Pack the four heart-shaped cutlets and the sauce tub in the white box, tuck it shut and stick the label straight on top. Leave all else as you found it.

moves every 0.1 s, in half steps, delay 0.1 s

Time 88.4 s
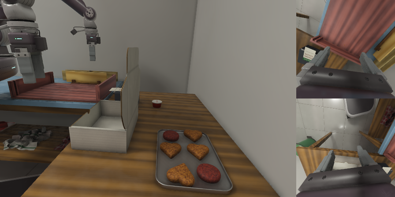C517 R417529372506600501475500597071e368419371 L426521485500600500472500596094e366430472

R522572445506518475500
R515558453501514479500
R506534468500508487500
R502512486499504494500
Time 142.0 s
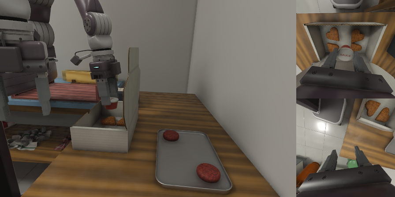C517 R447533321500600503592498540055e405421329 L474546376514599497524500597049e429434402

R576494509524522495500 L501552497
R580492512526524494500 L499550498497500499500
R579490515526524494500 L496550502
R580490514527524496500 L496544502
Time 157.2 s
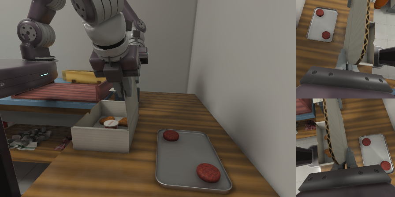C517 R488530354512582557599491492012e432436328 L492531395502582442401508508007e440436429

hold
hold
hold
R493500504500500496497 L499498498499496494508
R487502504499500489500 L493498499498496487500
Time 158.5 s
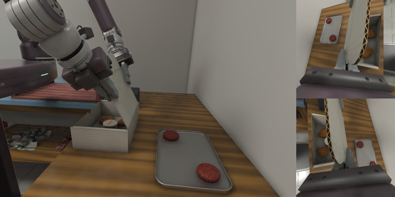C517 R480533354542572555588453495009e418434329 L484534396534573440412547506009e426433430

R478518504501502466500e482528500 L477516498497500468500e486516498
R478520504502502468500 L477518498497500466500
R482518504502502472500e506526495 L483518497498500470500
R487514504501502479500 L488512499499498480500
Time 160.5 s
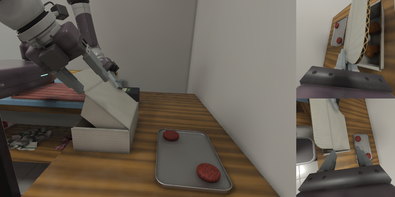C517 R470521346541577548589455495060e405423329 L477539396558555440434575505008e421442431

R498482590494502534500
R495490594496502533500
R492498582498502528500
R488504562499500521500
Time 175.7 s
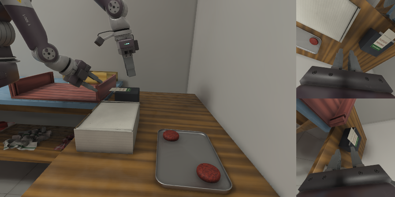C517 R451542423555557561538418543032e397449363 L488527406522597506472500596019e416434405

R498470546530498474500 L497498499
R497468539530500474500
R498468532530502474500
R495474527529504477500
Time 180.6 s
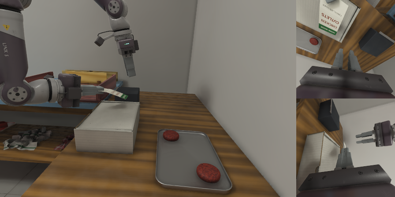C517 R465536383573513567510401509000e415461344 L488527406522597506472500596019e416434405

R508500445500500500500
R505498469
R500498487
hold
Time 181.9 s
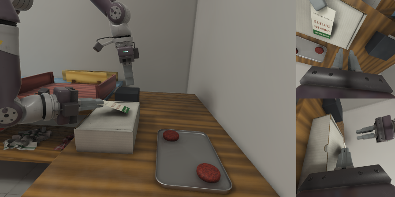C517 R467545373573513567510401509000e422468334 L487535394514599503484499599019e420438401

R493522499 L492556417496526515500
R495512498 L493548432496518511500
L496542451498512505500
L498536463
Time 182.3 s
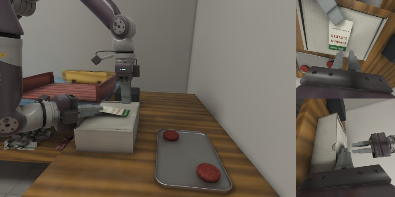C517 R467549372573513567510401509000e423473334 L486547379504600500501500600019e427449393

R498498501 L497532472
L497524486
R498498501500500500512 L497514495
R498494501 L499508498
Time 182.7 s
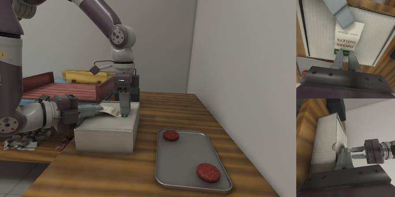C517 R467549373573513567510401509000e423473334 L486553374504600500503500600019e430454389

R496490497
R486490485
R473490469 L498506501500500500500
R475486454500496500500
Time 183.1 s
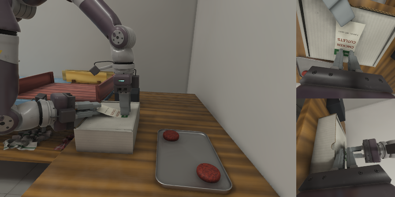C517 R464547371573514567510401509012e423472333 L486553374504600500503500600019e430455389

R485478443500492500500 L498504501
R494468429500488500500 L496494500
R499458420500484500500 L489486501
R499454416500482500500 L476486501
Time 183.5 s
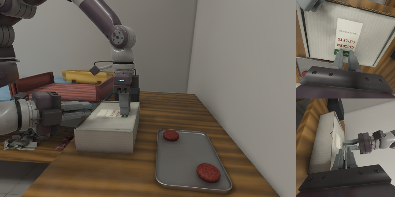C517 R462543357569514571510401510012e424468319 L486553374503600500503500600019e430455389

R496452415500484500540 L461494502
R497452417500484500540 L470508502
R498454423500484500540 L487516502
R500462437499486498511 L496514502
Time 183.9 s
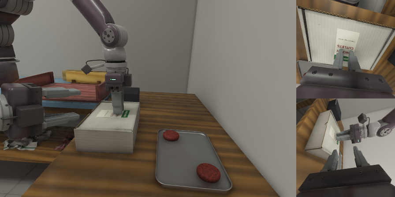C517 R461533339560514579509401511052e420458298 L480553374504600500503500600019e427450389

R500472455499490498500
R501486475 L496496502
R501494493500498500500 L490486503
L476484501
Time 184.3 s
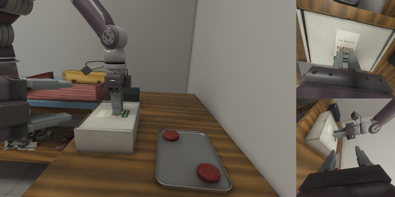C517 R461528331555514582508401512060e416454289 L480553374503600500503500600019e427451389

L461494502
L470508502
L487518502
L498514501
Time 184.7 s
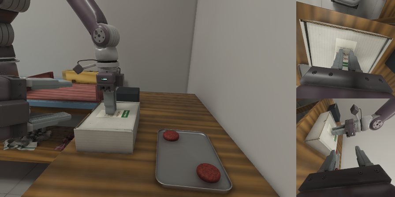C517 R461528331555514583507401512060e415453289 L474553374504600500503500600019e424447389

hold
L496494502
L490484503
L476486501
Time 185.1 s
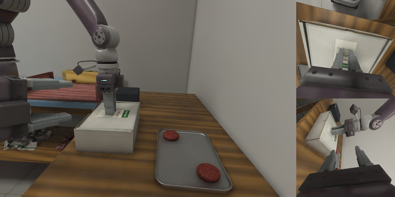C517 R461528331555514583508401512060e416454289 L474553374503600500503500600019e424447389

L462496501
L470508502
L487516502
L496514502
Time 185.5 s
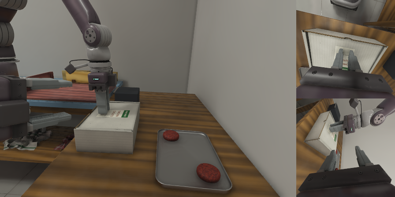C517 R461528331555514583507401512060e415453289 L468553374504600500503500600019e421444389

hold
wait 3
R499498503
R500498504
hold
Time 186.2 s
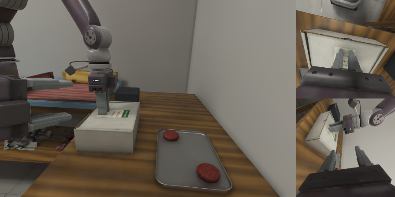C517 R461528331555514583508401512060e416453289 L468554374504600500503500600019e422444389

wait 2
L498494501
L499480503500500500540
L498458510500500500540
L495444522500500500540
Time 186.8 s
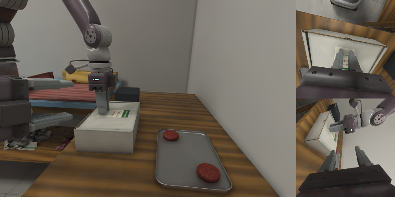C517 R461528332555514583508401512060e416453289 L468552374503600500503500600022e421443389

L495448554500500500527
L495458585
L495466603
L494470606
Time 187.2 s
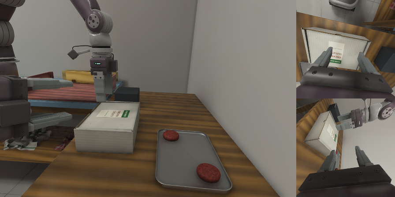C517 R461528331555514583508401512060e416453289 L468542385504600499503500600080e416436396

L496470605
L494472601
L494478583
L495482563
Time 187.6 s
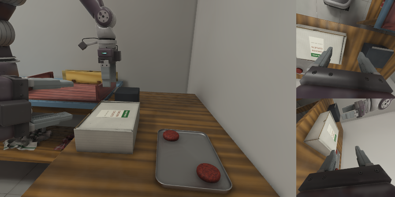C517 R461528332555514583508401512060e416453289 L467536407504600499503501600080e413432408

L497490535
hold
hold
hold
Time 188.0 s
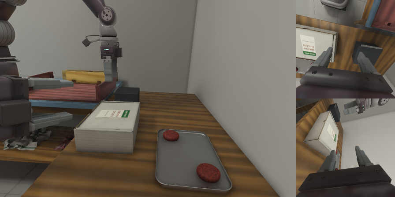C517 R461528332555514583508401512060e416453289 L467534416504600500503500600080e412431412

hold
hold
hold
hold
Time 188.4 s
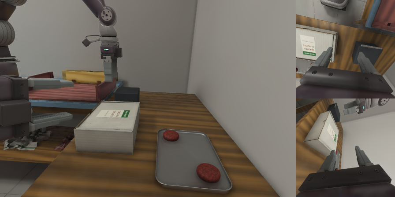C517 R461528332555514583508401512060e416453289 L467534416503600500503500600080e412431412

hold
hold
hold
hold
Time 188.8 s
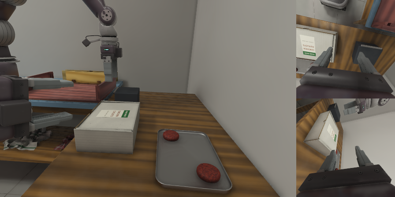C517 R461528332555514583508401512060e416453289 L467534416503600500503500600080e412431412

done
